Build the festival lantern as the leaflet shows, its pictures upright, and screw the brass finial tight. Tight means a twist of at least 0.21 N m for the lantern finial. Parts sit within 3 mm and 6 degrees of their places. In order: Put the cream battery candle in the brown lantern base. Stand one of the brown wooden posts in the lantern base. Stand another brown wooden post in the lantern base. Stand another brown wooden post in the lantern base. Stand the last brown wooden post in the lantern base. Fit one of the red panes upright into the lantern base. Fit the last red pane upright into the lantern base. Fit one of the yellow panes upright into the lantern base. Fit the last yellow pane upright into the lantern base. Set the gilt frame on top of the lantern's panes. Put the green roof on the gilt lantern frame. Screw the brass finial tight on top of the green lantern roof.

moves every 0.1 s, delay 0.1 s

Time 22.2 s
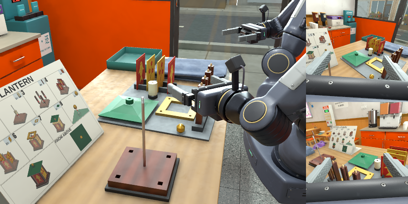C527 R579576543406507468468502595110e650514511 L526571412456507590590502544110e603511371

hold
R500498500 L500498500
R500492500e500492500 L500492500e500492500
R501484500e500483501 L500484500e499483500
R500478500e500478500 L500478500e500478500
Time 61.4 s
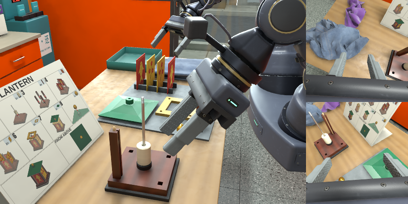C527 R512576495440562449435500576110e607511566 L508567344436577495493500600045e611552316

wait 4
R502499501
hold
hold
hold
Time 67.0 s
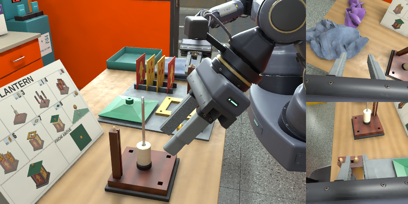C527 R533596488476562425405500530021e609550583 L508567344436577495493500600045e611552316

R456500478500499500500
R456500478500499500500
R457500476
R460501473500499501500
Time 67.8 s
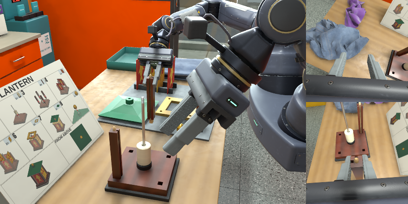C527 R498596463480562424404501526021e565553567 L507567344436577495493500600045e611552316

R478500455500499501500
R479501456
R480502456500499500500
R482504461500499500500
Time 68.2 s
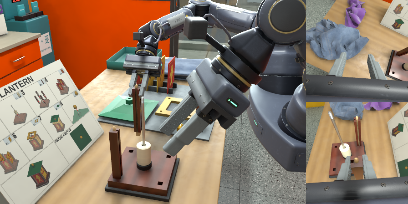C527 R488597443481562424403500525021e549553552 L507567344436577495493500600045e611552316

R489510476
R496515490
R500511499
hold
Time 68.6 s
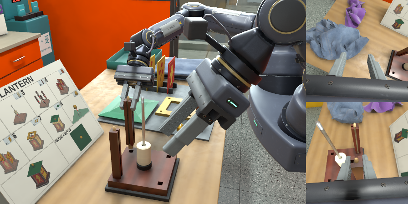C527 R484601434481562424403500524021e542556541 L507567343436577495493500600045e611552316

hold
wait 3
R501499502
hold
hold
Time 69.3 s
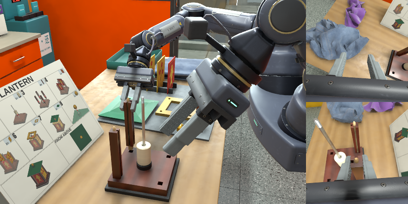C527 R484602434481562424403500524021e542557541 L507567343436577495493500600045e611552316

hold
R501502500e499499498
R502505500499499501500
R502506500
R501505501
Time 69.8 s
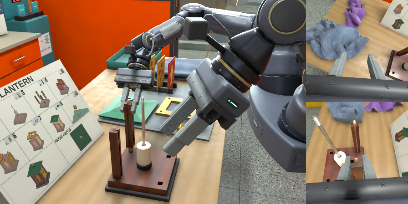C527 R484603434481561423403500523021e542557541 L507567343436577495493500600045e611552316

R501504501
R501502501
hold
hold
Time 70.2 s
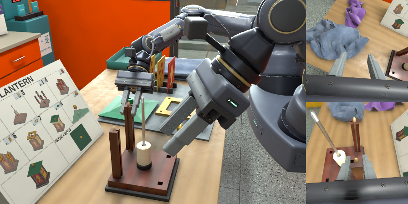C527 R484605434481561423403500523021e541559541 L507567343436577495493500600045e611552316

hold
R501500501
R501502501
R501505501
R501507501
R501506501
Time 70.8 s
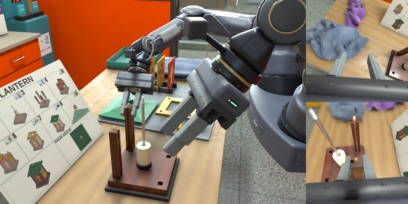C527 R484606434481561423403500523021e541560541 L507567343436577495493500600045e611552316

R501504500500500500523
hold
hold
R501502501
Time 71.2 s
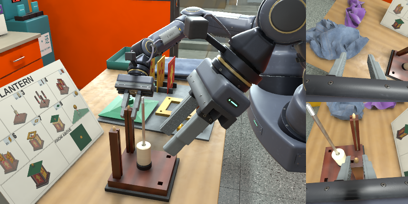C527 R484608434481561423403500523021e541560541 L508567344436577495493500600045e611552316

hold
hold
hold
hold
R502497503
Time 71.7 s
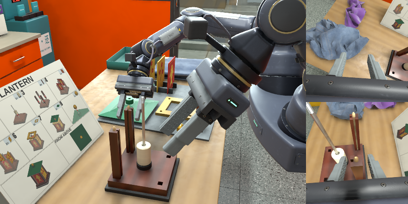C527 R484609434481561423403500523044e541561541 L507567343436577495493500600045e611552316

R503494507
R504489513
R505485518
R506483521
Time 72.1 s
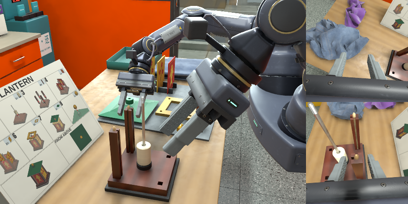C527 R485606437481561423403500523044e543560544 L507567343436577495493500600045e611552316

R506484520
R505488514
R503492509
R502496505
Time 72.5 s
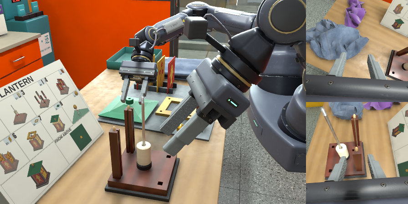C527 R487600444481561423403500523044e547557550 L508567344436577495493500600045e611552316

hold
hold
hold
B499497501
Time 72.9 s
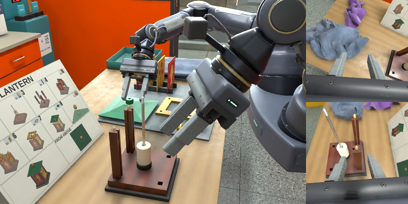C527 R487599446481561423403500523044e548556551 L507567344436577495493500600045e611552316

B497486502
B494472504
B492459507
B490449509
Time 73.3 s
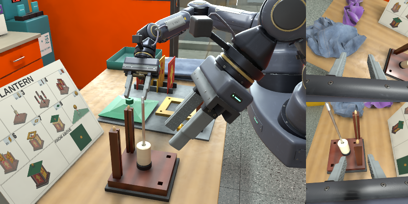C527 R489599452482562423403500523044e549556556 L511567350436577495492500600045e613552321

B489445509
B489443509
B490446509
B491455508
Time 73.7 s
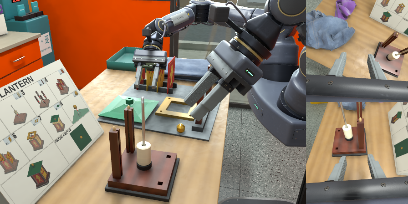C527 R496599472484561423402500520044e553556577 L521566371436577493489500599045e624552344

B493466506
B496480503
hold
hold
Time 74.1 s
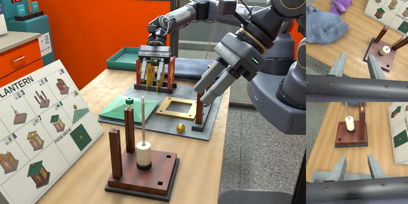C527 R500599483485561422402500518044e555556590 L526566382436577492488501599045e630552359

hold
hold
hold
hold
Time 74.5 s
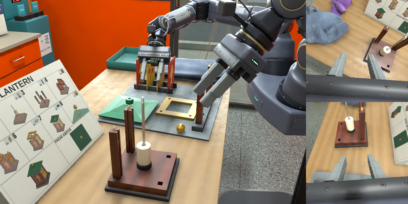C527 R500599482485561422402500518044e555556590 L526567381436577492488500599045e630552359

hold
R506498505
R513497512500501500500
R523496521
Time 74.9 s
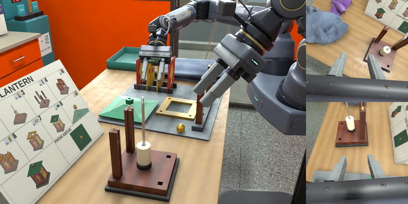C527 R501599483485561422402500519044e556556591 L526567381436577492488500599045e630552359

R532495529500502500500
R537494533500502500500
R539494535500502500500
R539494535500502500500
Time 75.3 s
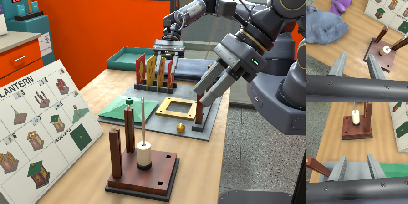C527 R515597496483562423402500522044e567551603 L526567381436577492488500599045e630552359

R540494535500503500500
R540494535
R540494535499502499500
R539494535499502499500
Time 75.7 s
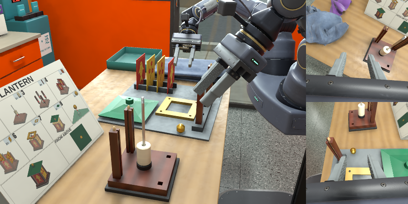C527 R531595511479562424403499525044e587547616 L526567381436577492488500599045e630552359

R540494535500502500500
R540494536500502500500
R539494535500502500500
R538494534500502500500e569507503
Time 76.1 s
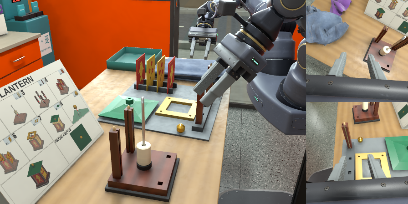C527 R548592526476562425404499529044e614547625 L526567381436577492488500599045e630552359

R538495534500502500500e570509497
R531502528e556513494
R524510521499501499500
R513519512
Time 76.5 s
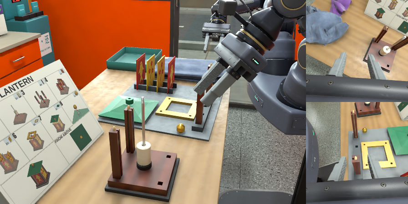C527 R563592539474562426405499532044e642551624 L526567381436577492488500599045e630552359

R505525505500500500500
R502521502
R501514501
hold
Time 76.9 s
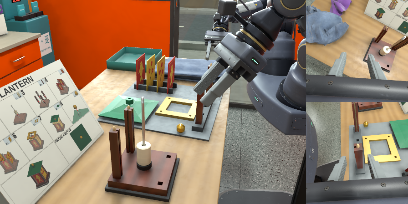C527 R565601541474561425405500533044e648557623 L526567381436577492488500599045e630552359

R500502500
hold
hold
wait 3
R500499500
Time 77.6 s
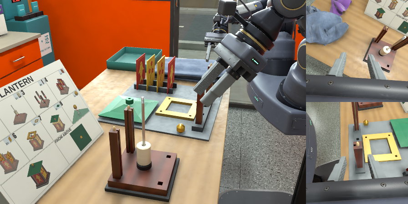C527 R565602541474561425405500533044e648558623 L526567381436577492488500599045e630552359

hold
R500500500
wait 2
R499502497
R497506493
R495511487
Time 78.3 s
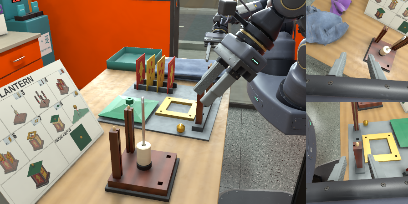C527 R565603541474561425406500533044e647558624 L526567381436577492488500599045e630552359

R493514483500499500500
R492515482
R493514483
R495512484
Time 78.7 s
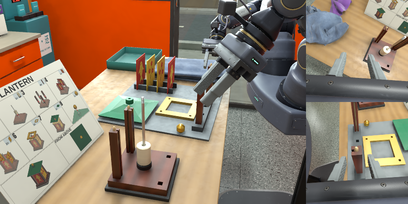C527 R562608534475561425405500532044e637559626 L526567381436577492488500599045e630552359

R496510487
R498507491
R499505495
R500502498
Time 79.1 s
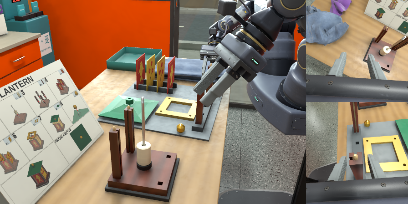C527 R559613528475561425405500532044e628559627 L526567381436577492488500599045e630552359

hold
hold
R501500500500500500466
hold
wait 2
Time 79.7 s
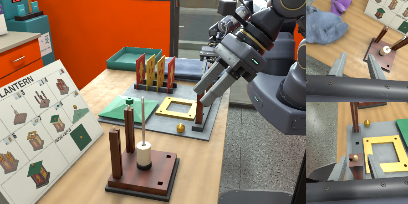C527 R559614528475562425405500532044e626559627 L526567381436577492488500599045e630552359

hold
hold
hold
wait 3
R501494500
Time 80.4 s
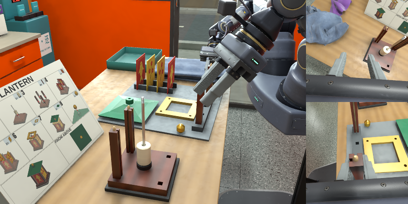C527 R559614528475562425405500532021e627559627 L526567381436577492488500599045e630552359

R501488500
R501478500
R498472499500501500500
R488473491500505500500
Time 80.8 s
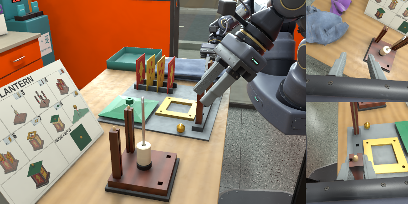C527 R559609528475562425405500532021e627556627 L526567381436577492488500599045e630552359

R478477482500509500500
R476486480500510500500
R478494482499510500500
R480497484499510501500
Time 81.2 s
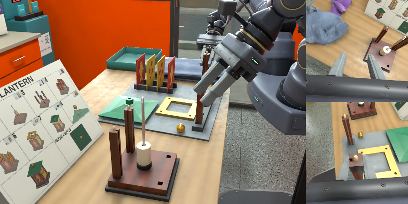C527 R552599522468562429409500542021e616540623 L526567381436577492488500599045e630552359

R481498484500509500500
R486499485500507499500
R487497489500506500500e472435436
R488495492500506501500e481455447
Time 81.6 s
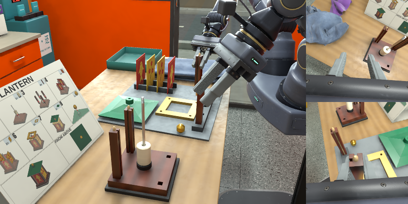C527 R544599514459562433415502553021e599513606 L526567381436577492488500599045e630552359

R488495492500506502500e485474462
R489498493500506501500
R489498492500505500500
R489498490500505500500
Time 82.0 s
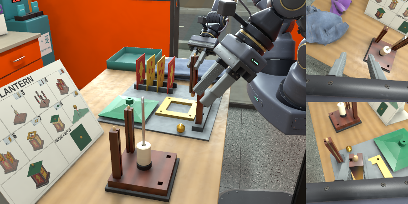C527 R538598510452561437420500560021e592500588 L526567381436577492488500599045e630552359

R487497485500508500500
R484497479501511500500
R483496476501512500500
R487497478501510500500e492486446
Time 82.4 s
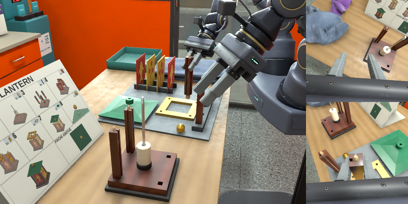C527 R532597504446562443428501569021e586495574 L526567381436577492488500599045e630552359

R493498482500508500500e500485441
R495497483500507500500e507485436
R496497484500507500500e513488434
R495497484500507501500e518492433
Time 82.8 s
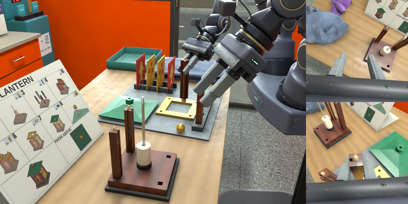C527 R527596495439562451437501578021e585489549 L526567381436577492488500599045e630552359

R495497482500508501500e524498429
R494496479500509500500e533503422
R494496477500510500500e540510422
R494496476501511501500e542517429
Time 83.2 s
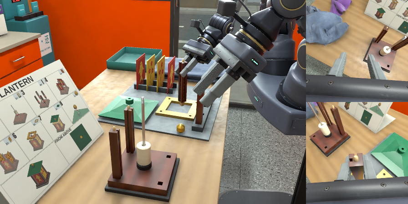C527 R524595487434562458447501585021e595488519 L526567381436577492488500599045e630552359

R492495470500513501500e548526430
R489494462500516500500e551535433
R489494456500518501500e545537446
R489494456500519501500
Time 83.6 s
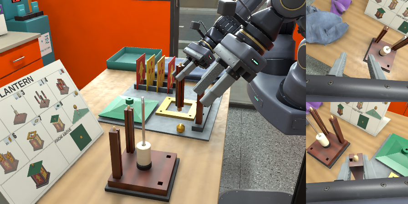C527 R520593473427562472464500593021e615498489 L526567381436577492488500599045e630552359

R489495457500519500500
R489495456500518500500e500523481
R490495455500519500500e486519486
R489495457500519500500e474517489
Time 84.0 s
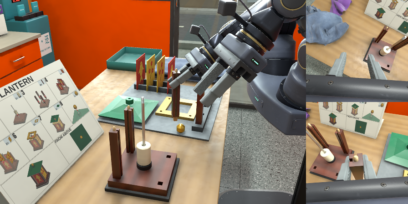C527 R515591453422562494492500600021e622510476 L526567381436577492488500599045e630552359

R490498461499516500500e469519490
R492502467499514501500e468523490
R495511476500510501500e472525490
R497520485500507500500e478523493
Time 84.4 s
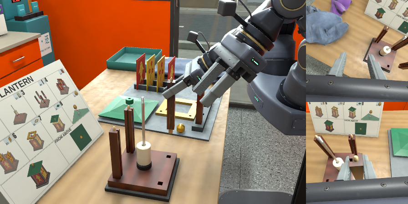C527 R510591436422562514517500599021e610519472 L526567381436577492488500599045e630552359

R499526494e482519494
R500529499e484515497
R501524501e488511498
R501516501e492508498
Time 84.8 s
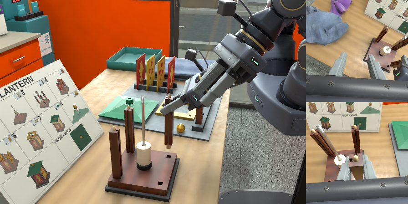C527 R509602431423562519524500597021e602527470 L526567381436577492488500599045e630552359

R501506500e495504499
R501502501
hold
hold
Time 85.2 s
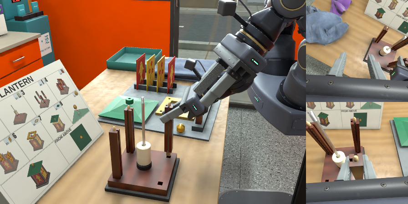C527 R509606431423562518523500597021e600529469 L526567381436577492488500599045e630552359

hold
hold
R502498501
hold
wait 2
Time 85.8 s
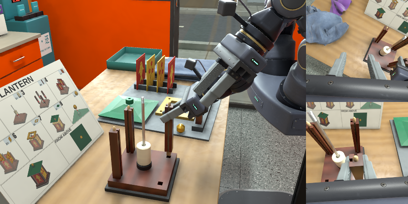C527 R509606431423562518523500597021e600528469 L526567381436577492488500599045e630552359

R501502501
R502505501499501501500
R502507501
R501506501
R501504501
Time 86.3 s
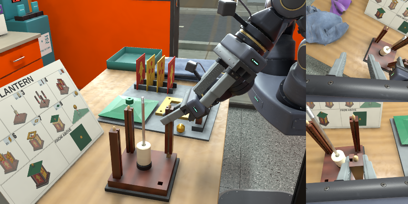C527 R510608431423561519524500597021e600530469 L526567381436577492488500599045e630552359

R501501501
R501500501
hold
hold
